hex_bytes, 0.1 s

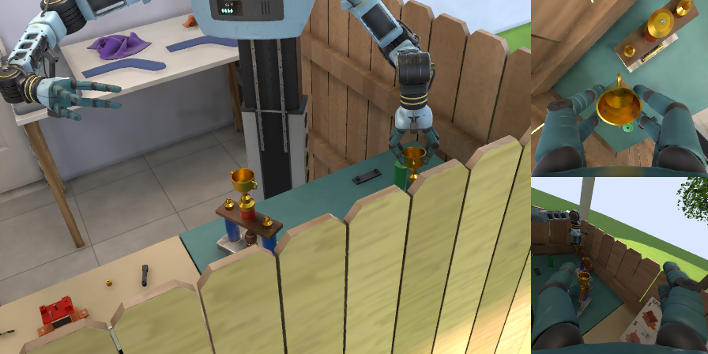R -400 537 963, 93 7 -37, -32 -35 -88, 112, tips 19 -66 131, 19 66 131, -19 66 131, -19 -66 131. L 299 774 1022, 7 99 -13, -97 9 21, 36, tips 19 25 130, 19 -27 131, -19 -27 131, -19 26 131. Base. Camera 1035, -5 62 78, 100 8 0

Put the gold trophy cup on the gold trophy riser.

8008008008008008000008008008008008008008008008008008008008F988D7D47E47EF7C8D02800800800800800800800800800800800800800800800
